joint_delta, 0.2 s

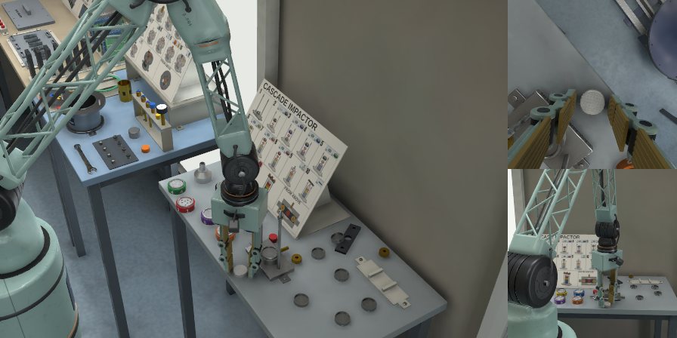R joints 24 37 132 0 11 -66, 539 -223 879, -1 0 -100, -67 74 1, 50. Torso joints 152. Camera 6 -1200 2047, 40 68 -61, 86 -51 0

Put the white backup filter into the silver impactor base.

R499499503489493507484
